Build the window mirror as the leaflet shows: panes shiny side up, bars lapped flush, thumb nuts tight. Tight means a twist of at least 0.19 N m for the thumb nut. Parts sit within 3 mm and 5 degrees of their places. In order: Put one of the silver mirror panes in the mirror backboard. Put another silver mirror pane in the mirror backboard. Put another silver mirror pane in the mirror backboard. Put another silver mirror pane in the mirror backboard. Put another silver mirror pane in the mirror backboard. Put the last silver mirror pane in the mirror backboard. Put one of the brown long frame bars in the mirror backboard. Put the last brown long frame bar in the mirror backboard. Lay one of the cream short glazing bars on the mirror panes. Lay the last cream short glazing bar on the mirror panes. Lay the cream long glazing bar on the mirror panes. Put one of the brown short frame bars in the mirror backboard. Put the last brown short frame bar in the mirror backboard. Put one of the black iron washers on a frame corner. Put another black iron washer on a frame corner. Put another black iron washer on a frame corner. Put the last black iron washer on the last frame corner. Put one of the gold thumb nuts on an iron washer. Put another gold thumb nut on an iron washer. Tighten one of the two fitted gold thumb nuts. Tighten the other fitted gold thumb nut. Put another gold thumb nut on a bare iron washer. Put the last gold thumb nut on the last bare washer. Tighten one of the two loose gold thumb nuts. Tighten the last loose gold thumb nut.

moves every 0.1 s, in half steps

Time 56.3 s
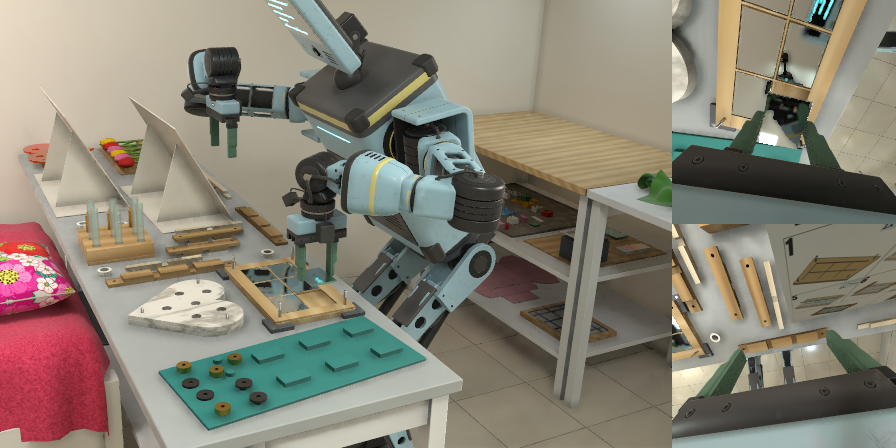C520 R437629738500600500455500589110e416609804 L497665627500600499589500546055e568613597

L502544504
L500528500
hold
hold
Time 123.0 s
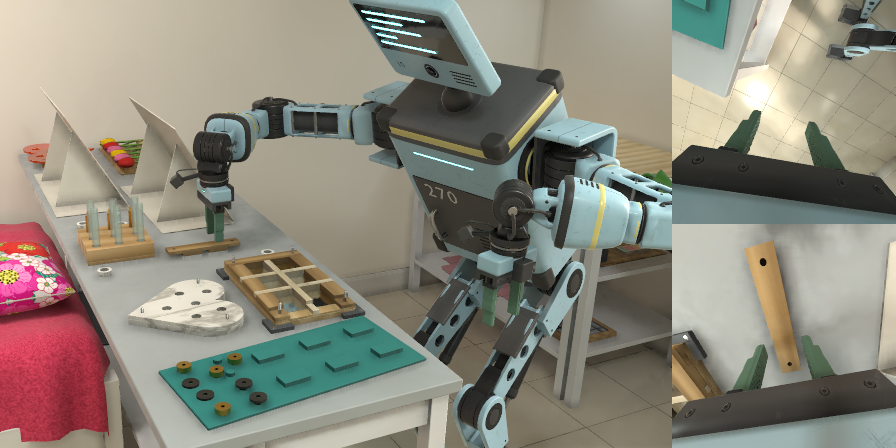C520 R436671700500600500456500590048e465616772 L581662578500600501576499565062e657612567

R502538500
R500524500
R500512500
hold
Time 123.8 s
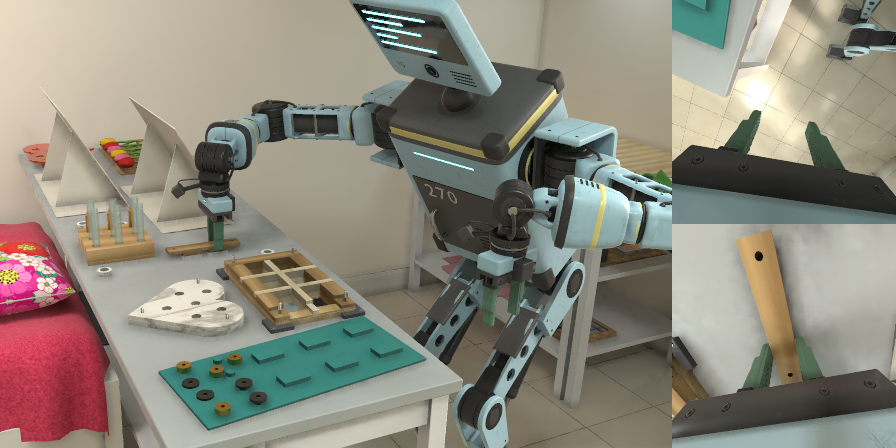C520 R436678700499600500456500590032e465618772 L581662578500600501576499565062e657612567

hold
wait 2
R500482500
R500464500
R500444500
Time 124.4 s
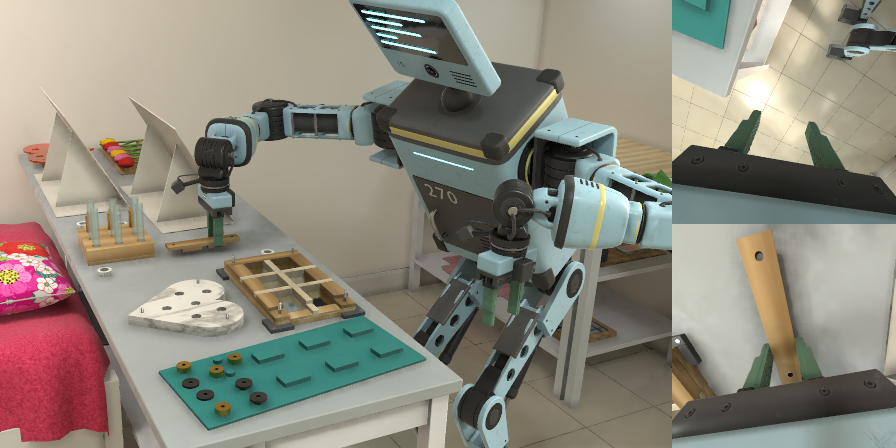C520 R436675700499600500456500590031e465617772 L581662578500600501576499565062e657612567

R504434496
R519440474
R539454448e484484461
R555476428
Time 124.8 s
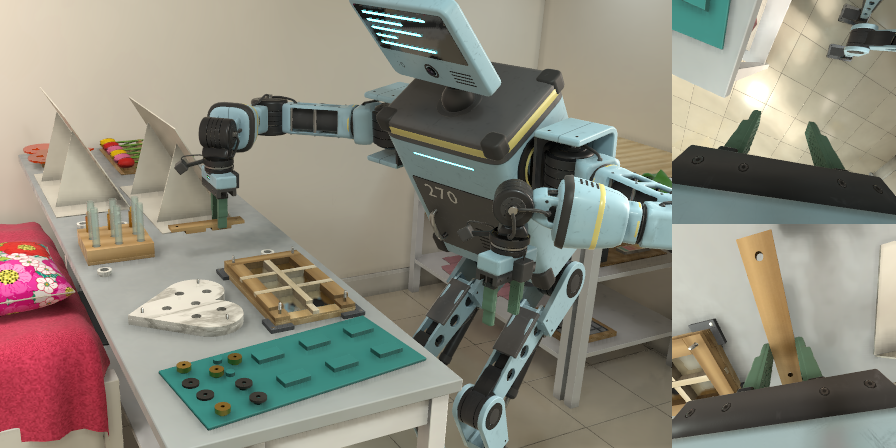C520 R441661694499600500456500590031e463613768 L581662578500600501576499565062e657612567

R565492415
R569500410
R571500410
R571500410
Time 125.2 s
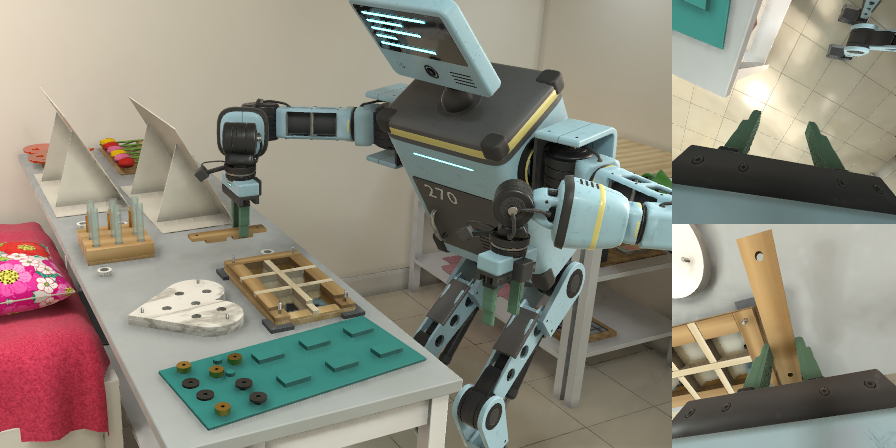C520 R456660675499600501456499590031e459614751 L581662578500600501576499565062e657612567

R571500410e493498412
R569500410e499496410
R569500410498498500500e504500407
R571502410e510504406
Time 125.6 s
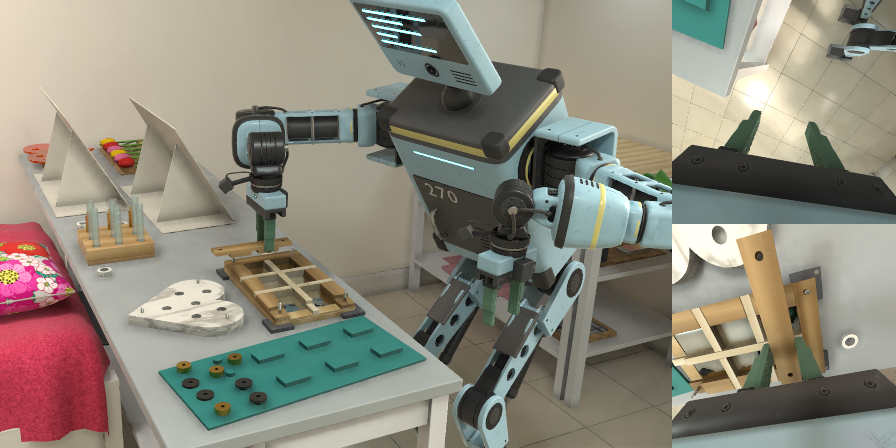C520 R469660657499600501456499590031e458614731 L581662578500600501576499565062e657612567

R571500410e518500402
R571498410
R569500410
R569500410
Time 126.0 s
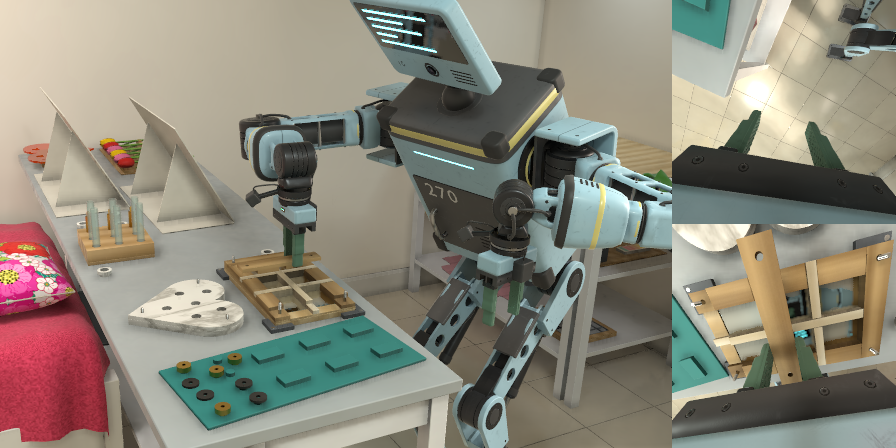C520 R487660635499600501455499589031e464614708 L581662578500600501576499565062e657612567

R569500412498500500500
R562504421
R551512434
R534526458
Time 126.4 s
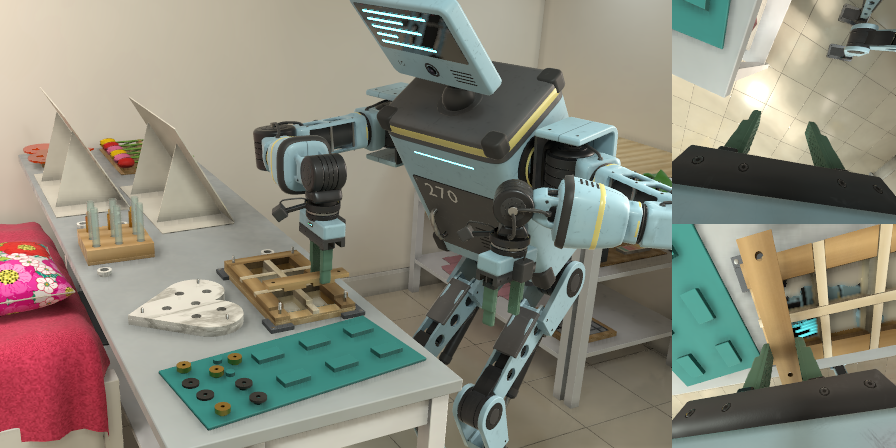C520 R499661619499600500455499589031e474614690 L581662578500600501576499565062e657612567

R516534480
R503524494
hold
hold
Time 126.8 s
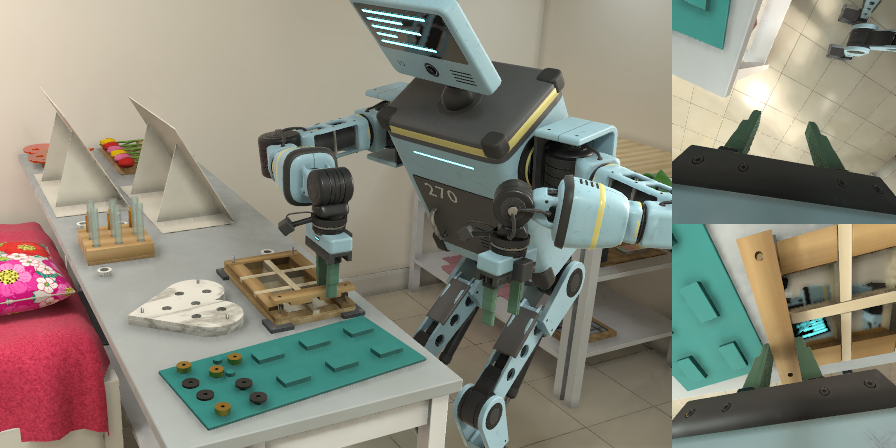C520 R502666615499600500455500589031e476617687 L581662578500600501576500565062e657612567

hold
R500500502
R500504504
R500508504
R500510502
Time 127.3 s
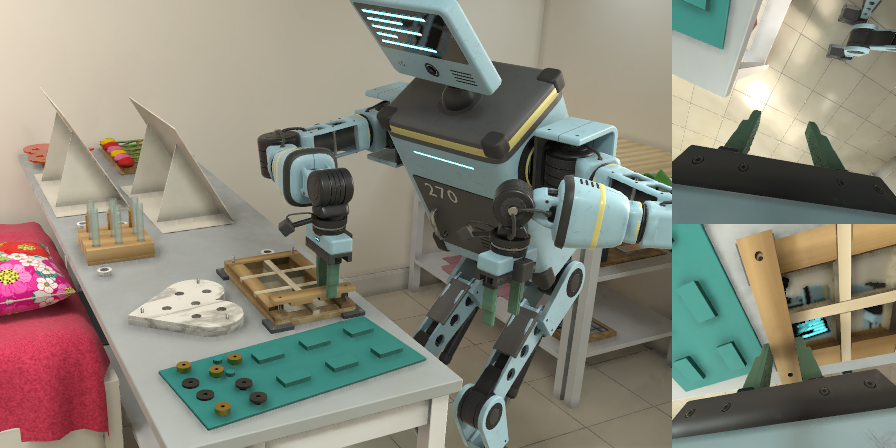C520 R502667615499600500455500589031e475617688 L581662578500600501576499565062e657612567

R500510500
R500510500
R500510500
R500510500
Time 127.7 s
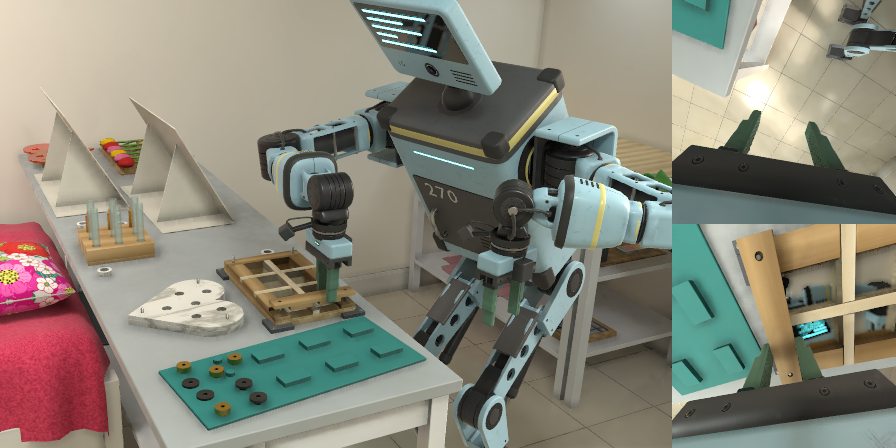C520 R502669615499600500455500589031e475619688 L581662578500600501576499565062e657612567

R500510500
R500510500
R500510500
R500510500
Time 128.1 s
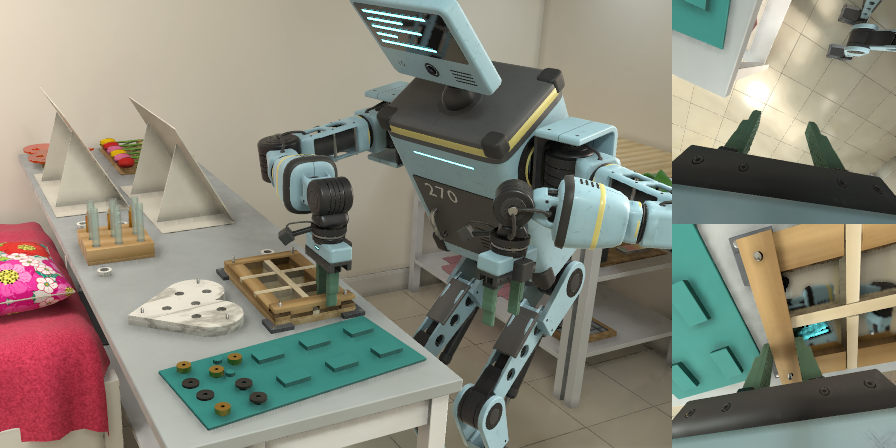C520 R502671615499600500455500589031e475620688 L581662578500600501576499565062e657612567

R500500500
hold
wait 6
R500502498
hold
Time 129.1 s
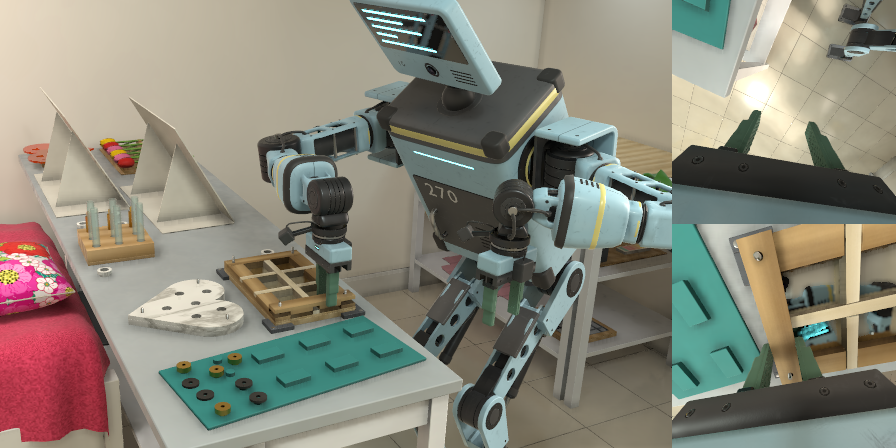C520 R502671615499600500455500589031e476620688 L581662578500600501576500565062e657612567

R502502498
R502502500
R502502502
R500502504
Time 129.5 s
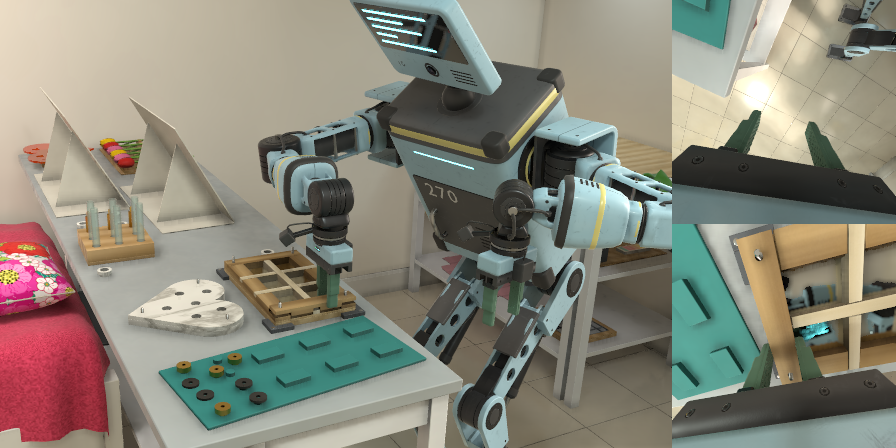C520 R503672615499600500455500589031e476620688 L581662578500600501576499565062e657612567

R498504504
R498504502
R496504500500500500500
R496504498
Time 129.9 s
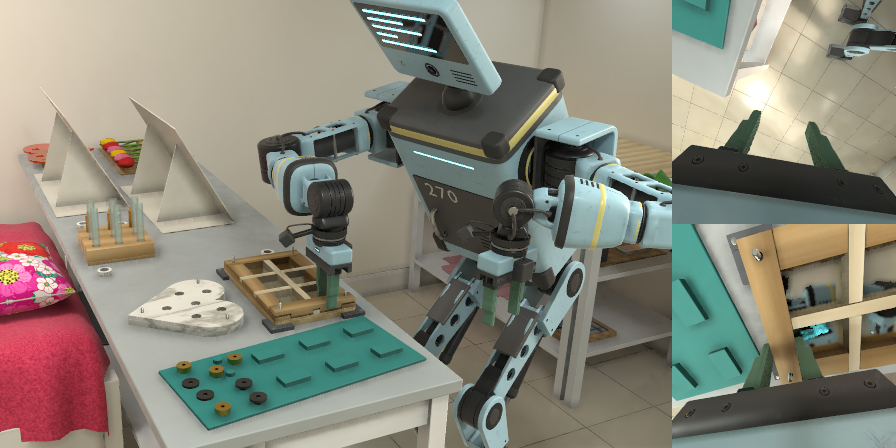C520 R502673615499600499455500589031e475620688 L581662578500600501576500565062e657612567

hold
R500502498
R502502500
R502502500
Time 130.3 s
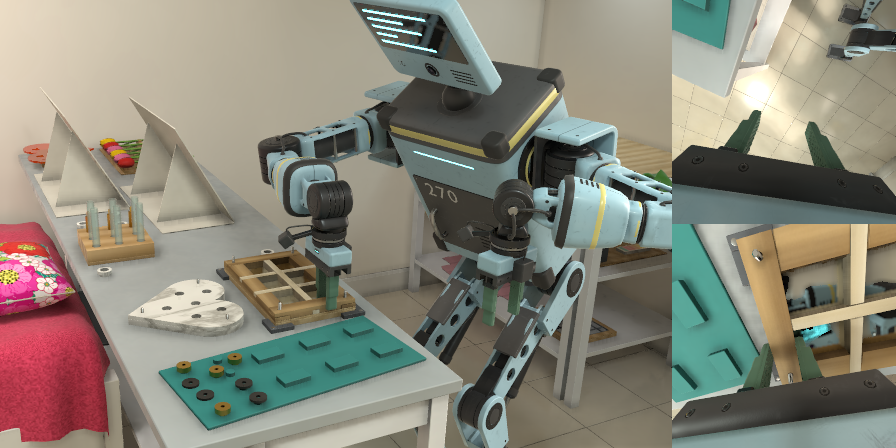C520 R502673615499600500455500590031e476621688 L581662578500600501576500565062e657612567

R500502500
hold
hold
R500502500500500500514
R500502500500500500509
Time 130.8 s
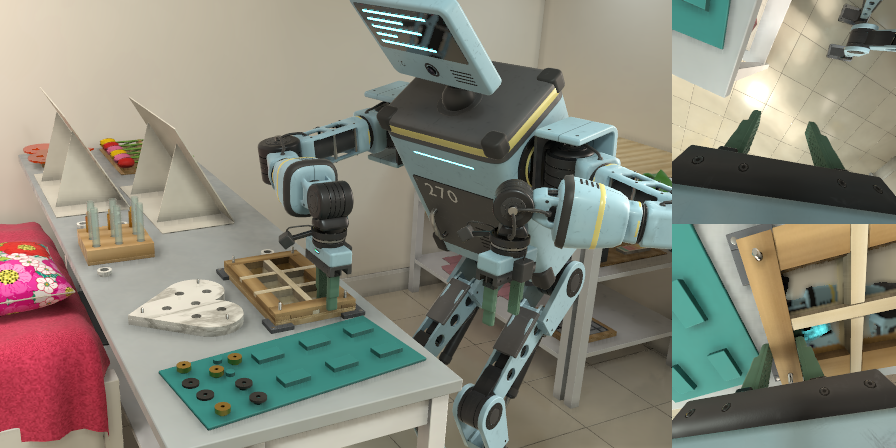C520 R502673615499600500455500589041e476621688 L581662578500600501576499565062e657612567

hold
hold
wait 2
R500472500
R500446500
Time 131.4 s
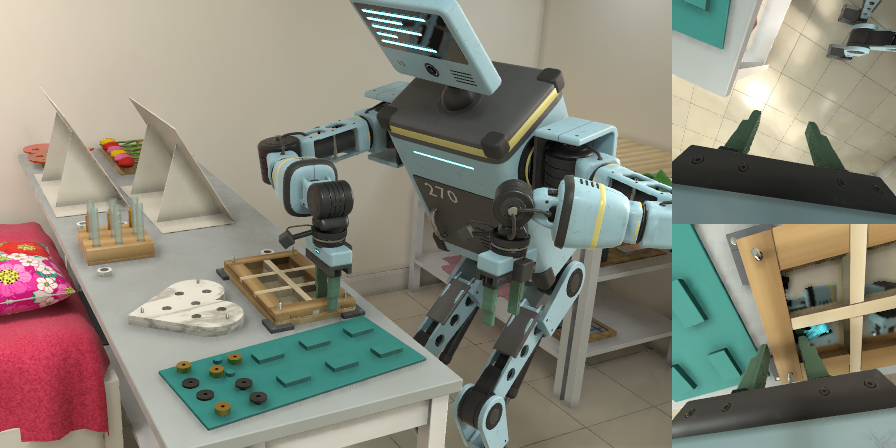C520 R502671615499600500455500589040e475620688 L581662578500600501576499565062e657612567

R500444500
R500458500
R500476498
hold
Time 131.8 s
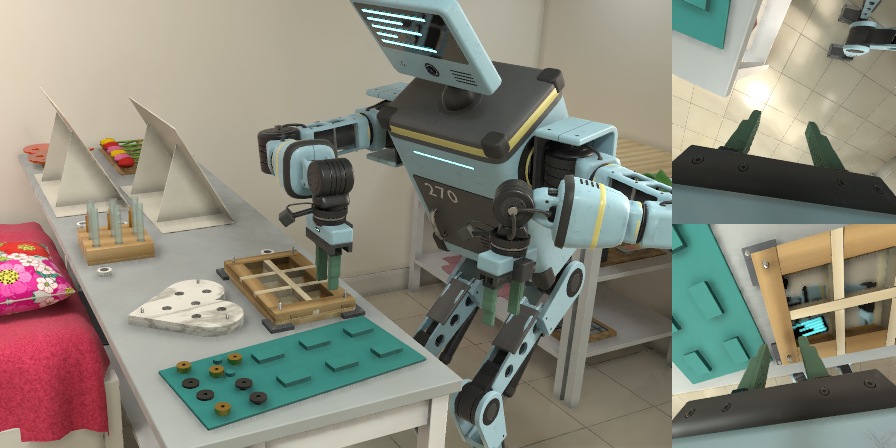C520 R502662615499600499455500589040e475615687 L581662578500600501576500565062e657612567

hold
B500500499
B502502492
B505505480
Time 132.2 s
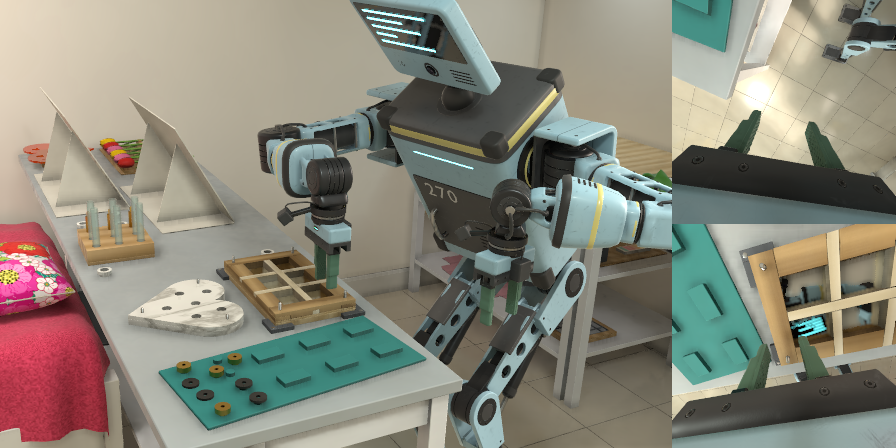C520 R501662616499600499457500590040e475615688 L579661578500600500577500564062e656612566

B508509465
B512512452
B515515442
B516517435
